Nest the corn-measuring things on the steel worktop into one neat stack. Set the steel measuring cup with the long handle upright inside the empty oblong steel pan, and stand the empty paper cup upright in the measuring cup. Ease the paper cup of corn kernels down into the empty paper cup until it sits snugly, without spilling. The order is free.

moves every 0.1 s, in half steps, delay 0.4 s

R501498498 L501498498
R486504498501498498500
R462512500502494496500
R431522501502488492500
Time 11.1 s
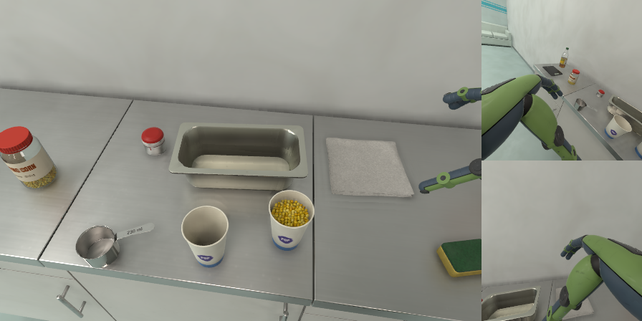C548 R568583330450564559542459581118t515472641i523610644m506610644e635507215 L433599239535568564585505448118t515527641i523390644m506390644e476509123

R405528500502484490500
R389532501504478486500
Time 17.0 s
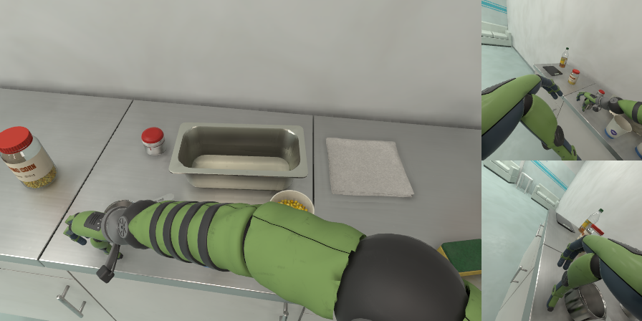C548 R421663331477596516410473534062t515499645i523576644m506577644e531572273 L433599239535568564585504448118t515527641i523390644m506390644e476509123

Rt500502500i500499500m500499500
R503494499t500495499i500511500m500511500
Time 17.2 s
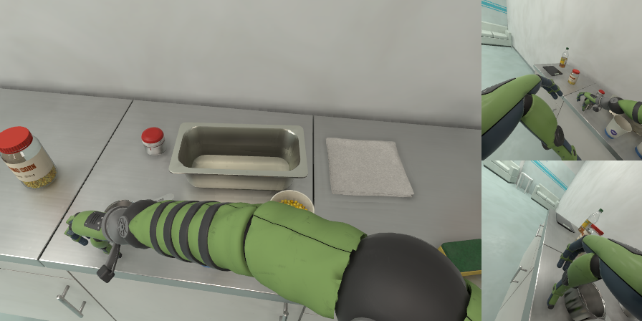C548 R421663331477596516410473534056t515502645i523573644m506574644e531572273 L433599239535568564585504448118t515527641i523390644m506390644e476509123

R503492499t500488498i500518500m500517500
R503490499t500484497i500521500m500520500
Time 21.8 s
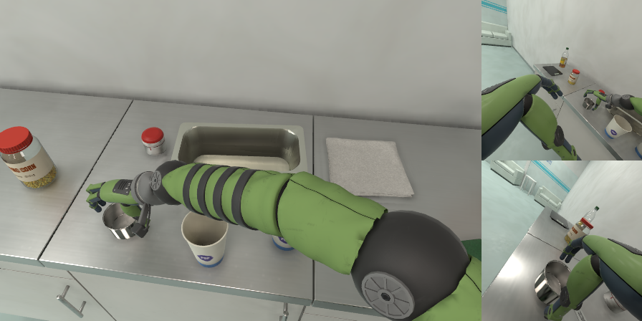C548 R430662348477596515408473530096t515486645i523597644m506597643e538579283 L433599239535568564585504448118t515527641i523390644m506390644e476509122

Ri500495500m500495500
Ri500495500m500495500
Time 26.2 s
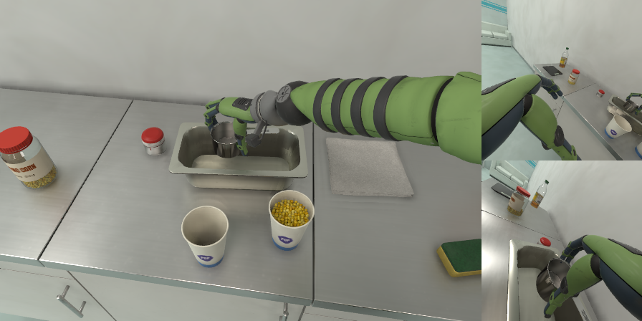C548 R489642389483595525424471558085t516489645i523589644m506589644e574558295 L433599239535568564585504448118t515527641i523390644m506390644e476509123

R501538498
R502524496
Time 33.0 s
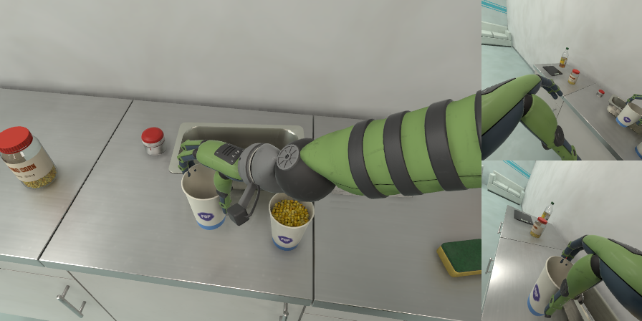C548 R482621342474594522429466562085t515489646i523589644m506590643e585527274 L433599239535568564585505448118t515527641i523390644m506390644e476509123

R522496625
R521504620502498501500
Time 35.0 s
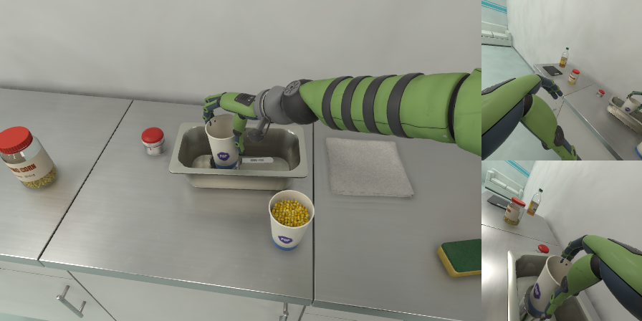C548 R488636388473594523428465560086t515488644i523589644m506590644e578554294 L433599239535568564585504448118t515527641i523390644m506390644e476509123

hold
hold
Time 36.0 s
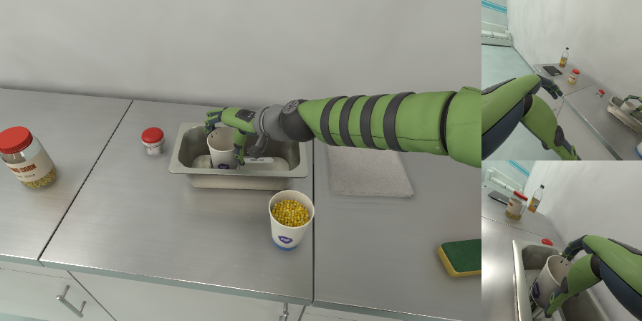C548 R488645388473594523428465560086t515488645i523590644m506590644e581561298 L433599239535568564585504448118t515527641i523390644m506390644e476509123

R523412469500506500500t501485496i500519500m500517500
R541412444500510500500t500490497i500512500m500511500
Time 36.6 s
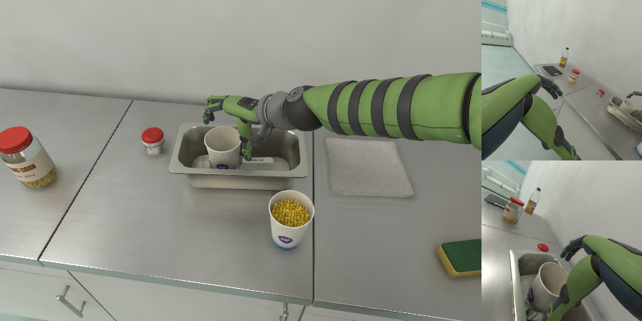C548 R491631383474593525431464563118t515472641i523611644m506610644e583547291 L433599239535568564585504448118t515527641i523390644m506390644e476509123

R584494389498516499500
R583494387498514499500
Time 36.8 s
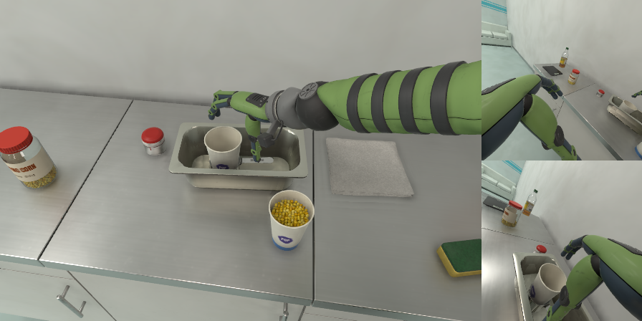C548 R497626376475593525434464566118t515472640i523611644m506610644e590539286 L433599239535568564585504448118t515527641i523390644m506390644e476509123

R583494388498514499500
R581494392498514499500
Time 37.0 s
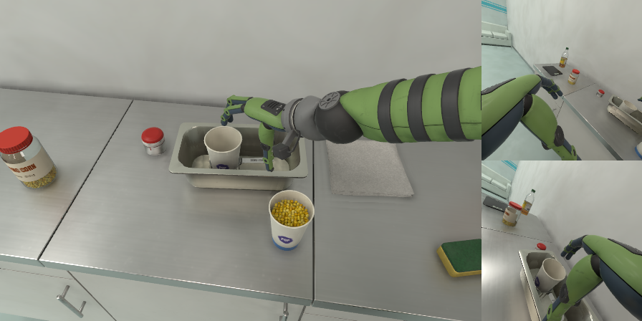C548 R504624367476593526437465569118t515472640i523610644m506610644e599534283 L433599239535568564585504448118t515527641i523390644m506390644e476509123

R575498400498512499500
R559508420498508499500
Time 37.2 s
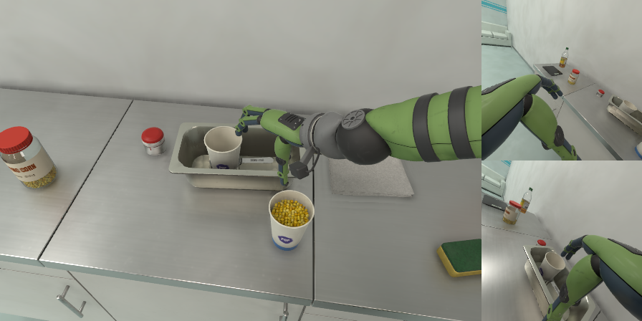C548 R512624357477594527440465572118t515472640i523610644m506610644e607529278 L433599239535568564585504448118t515527641i523390644m506390644e476509123

R541518444498506499500
R522518471
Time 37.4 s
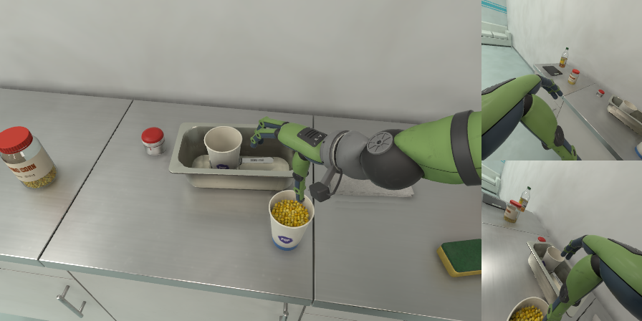C548 R519623348479594528443465575118t515472640i523610644m506610644e612525272 L433599239535568564585504448118t515527641i523390644m506390644e476509123

R510510487
hold
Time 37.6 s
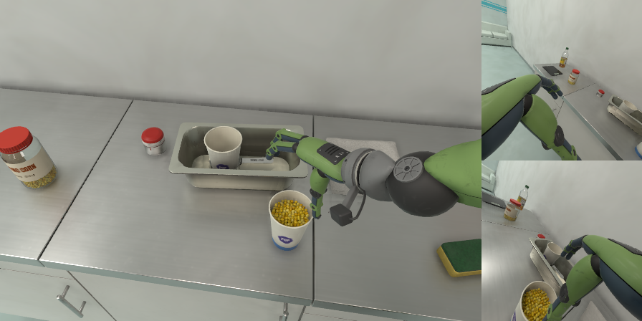C548 R525624340479594529446465576118t515472640i523610644m506610644e616521267 L433599239535568564585504448118t515527641i523390644m506390644e476509123

hold
hold
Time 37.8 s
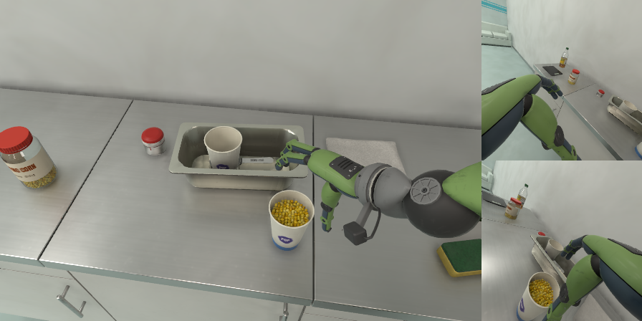C548 R527626336480594529447465577118t515472640i523610644m506610644e617521266 L433599239535568564585504448118t515527641i523390644m506390644e476509123

hold
hold
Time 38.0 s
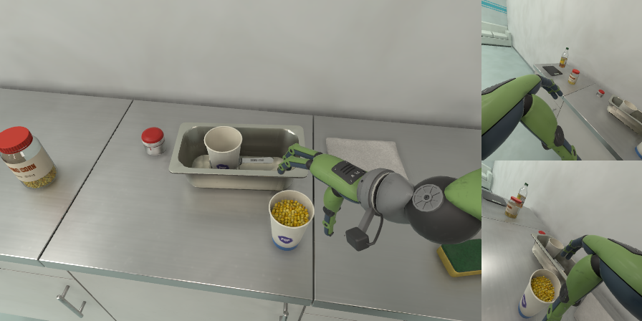C548 R528626336480594528447465577118t515472640i523610644m506610644e617521266 L433599239535568564585504448118t515527641i523390644m506390644e476509123

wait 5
R495514506499500497500t500508503i500497500m500497500
R488532512497500497500t500519503i500495500m500495500e488524536
R481552518495500496500t500518502e482538553
R481566518495500497500i500496500m500495500
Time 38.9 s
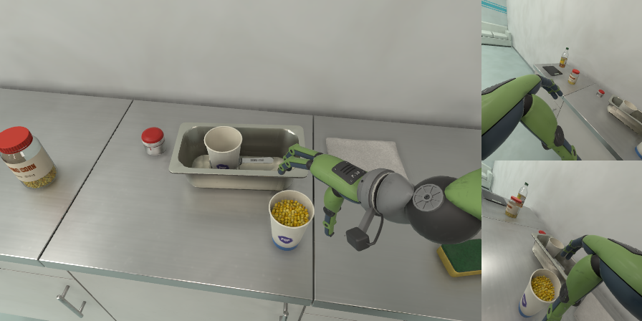C548 R528626336480594528447466577118t515472640i523610644m506610644e617520266 L433599239535568564585504448118t515527641i523390644m506390644e476509123

R485572513t500506500i500496500m500495500
R492570507498500499500t500505501i500496500m500495500
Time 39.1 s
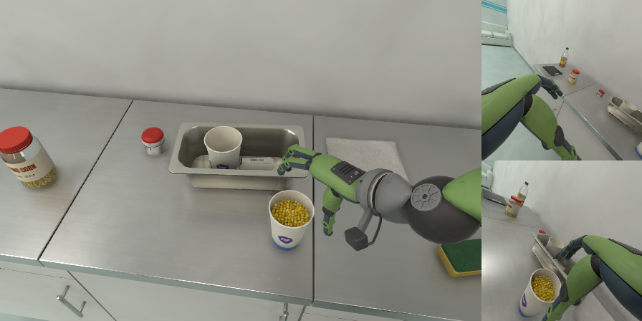C548 R527628337481594528446467578113t515479643i523608644m506608644e616522268 L433599239535568564585505448118t515527641i523390644m506390644e476509123

R497554503t500500498i500496500m500495500
R500538500t500491499i500496500m500495500
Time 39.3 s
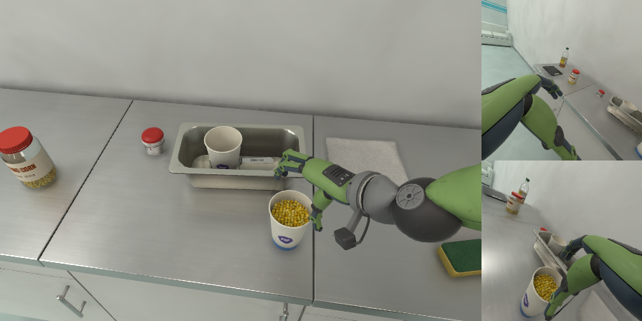C548 R525634339482595526446469578100t515490643i523605644m506605644e614526274 L433599239535568564585504448118t515527641i523390644m506390644e476509123

R499520497t500491500i500496500m500495500
Rt500492498i500496500m500495500
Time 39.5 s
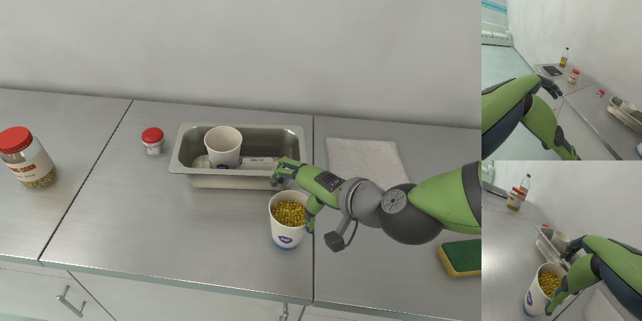C548 R524639340483595525446469578094t515493647i523603644m506602644e613528276 L433599239535568564585505448118t515527641i523390644m506390644e476509123

Rt500492498i500496500m500495500
Rt500493498i500496500m500495500
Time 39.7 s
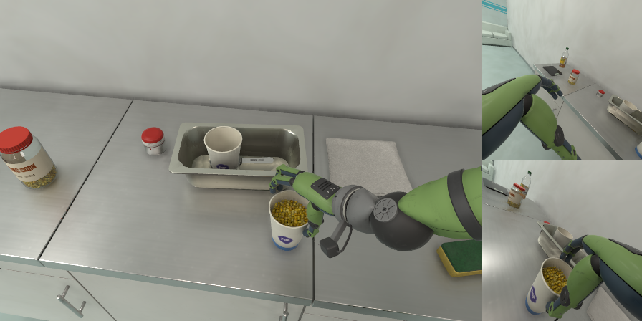C548 R524644340483595525446470578092t515493644i523601644m506599644e612532280 L433599239535568564585505448118t515527641i523390644m506390644e476509123

Ri500496500m501500500
Ri500496500m500501500
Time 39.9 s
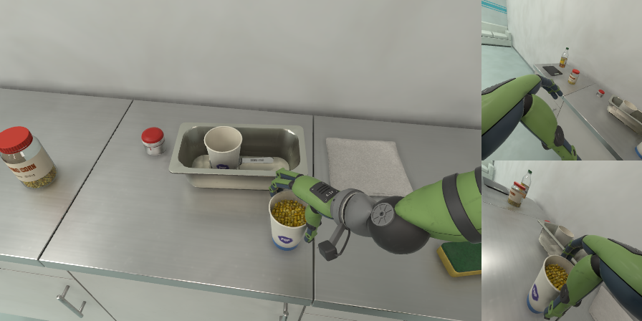C548 R524646340483595525446470578096t515486645i523598644m506595644e612533282 L433599239535568564585505448118t515527641i523390644m506390644e476509123

Ri500496500
Rt500509503i500499500m500498500
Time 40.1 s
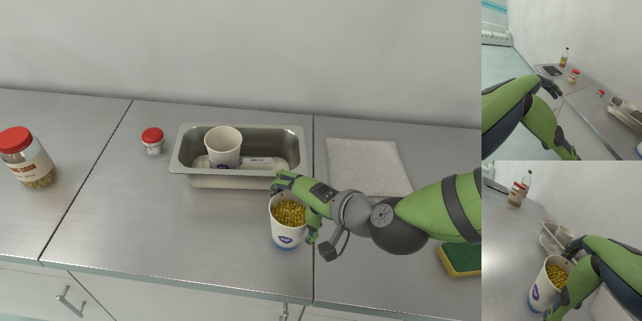C548 R523646340483595525446470578100t515480643i523595644m506593644e612534282 L433599239535568564585505448118t515527641i523390644m506390644e476509123

Rt500513504i500497500m500497500
Rt500512503m500497500
Rt500508502i500497500m500497500
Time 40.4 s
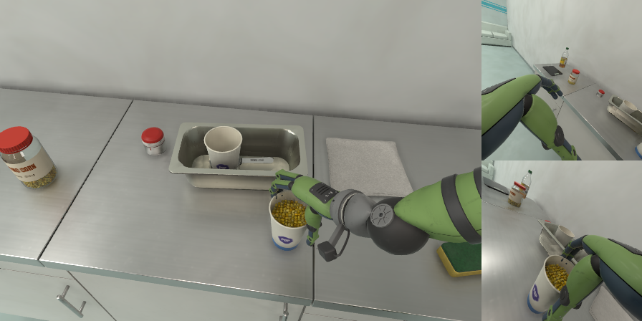C548 R523646340483595525446470578100t515479643i523594644m506594644e612534282 L433599239535568564585504448118t515527641i523390644m506390644e476509123

Ri500497500
Rt500503500
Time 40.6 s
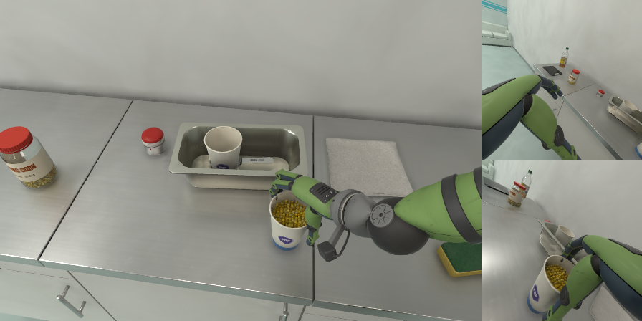C548 R523646340483595525446470578098t515480643i523593644m506594644e612534282 L433599239535568564585504448118t515527641i523390644m506390644e476509123

Rt500505499
hold
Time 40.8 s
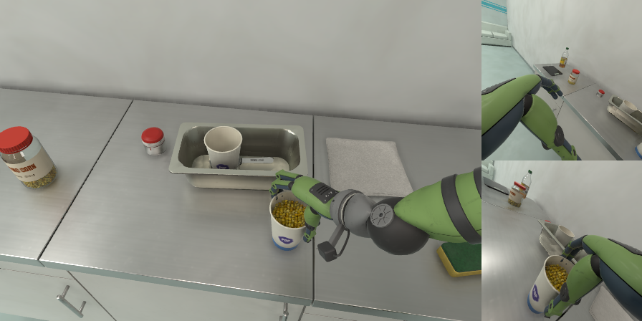C548 R523646340483595525446470578087t515490646i523592644m506592644e612534282 L433599239535568564585504448118t515527641i523390644m506390644e476509123

hold
Rt501507502
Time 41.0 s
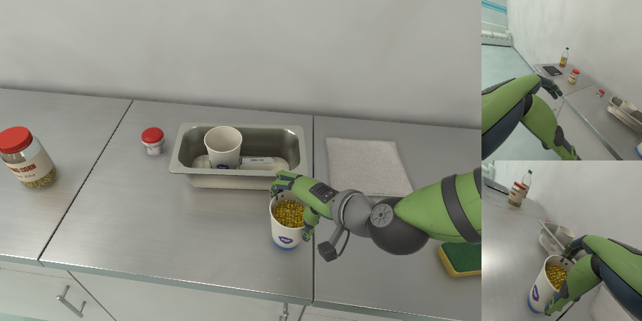C548 R524646340483595525446470578088t515489646i523593644m506592644e612534282 L433599239535568564585504448118t515527641i523390644m506390644e476509123

hold
hold
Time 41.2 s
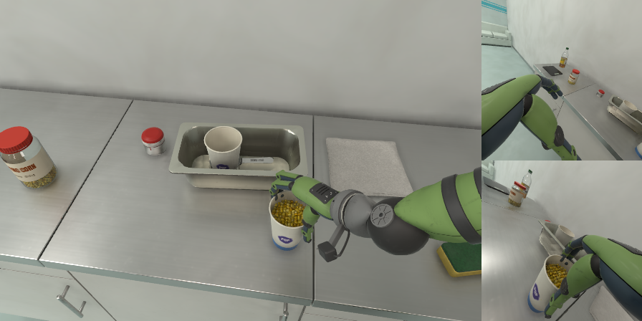C548 R524646340483595525446470578091t515488644i523594644m506593644e612534282 L433599239535568564585504448118t515527641i523390644m506390644e476509123

hold
R500478500
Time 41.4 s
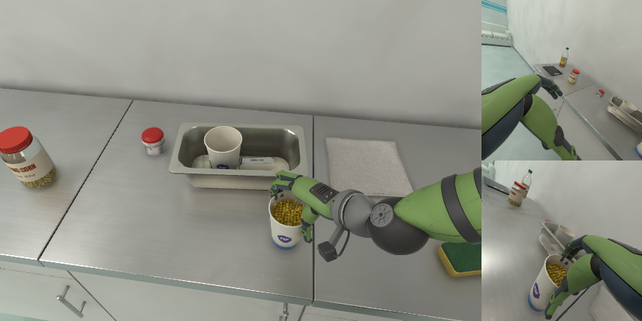C548 R524646340483595525446470578090t515488644i523594644m506593644e612534282 L433599239535568564585504448118t515527641i523390644m506390644e476509123

R499458502
R497430505
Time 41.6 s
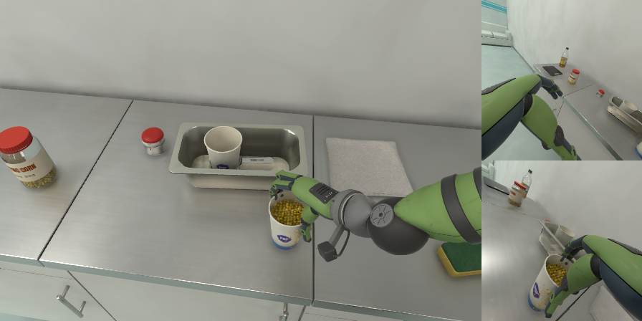C548 R524646340483595525446470578088t515490645i523593644m506593644e612534282 L433599239535568564585504448118t515527641i523390644m506390644e476509123

R493412510500498500500
R482396525502494501500
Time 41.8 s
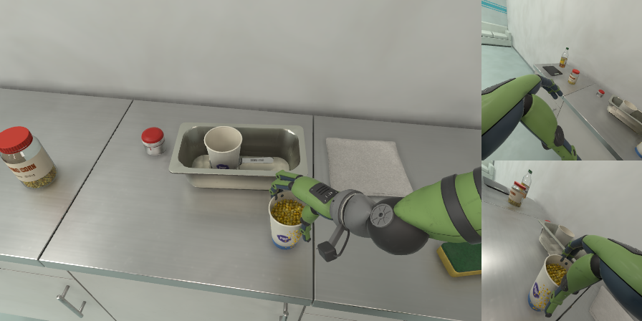C548 R524646340483595525446470578087t515490645i523593644m506592644e612534282 L433599239535568564585504448118t515527641i523390644m506390644e476509123

R471390539502492501500
R458396558502490501500t500505501e472476474
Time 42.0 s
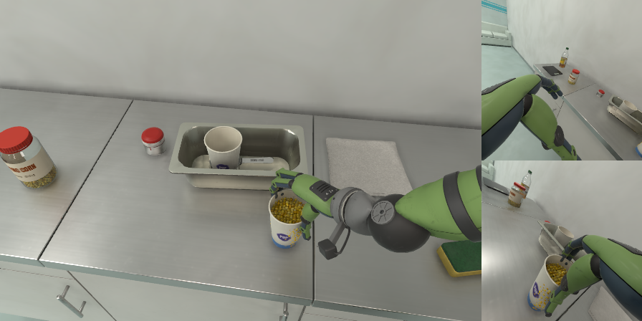C548 R523642340483595525446470578087t515491645i523593644m506592644e612530279 L433599239535568564585504448118t515527641i523390644m506390644e476509123

R451408568502488501500
R454432562502490501500m500498499
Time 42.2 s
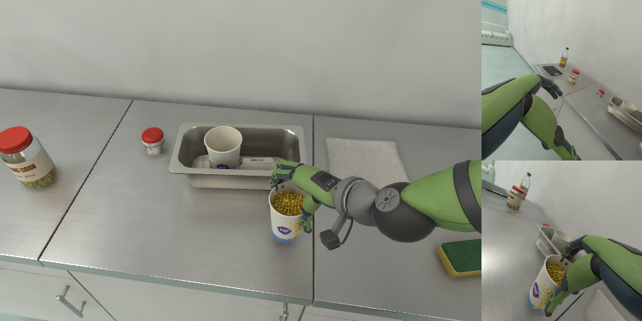C548 R523637341483595525445470578086t515491645i523592644m506592644e612528276 L433599239535568564585505448118t515527641i523390644m506390644e476509123

R461454550502492501500
R468470540502494501500
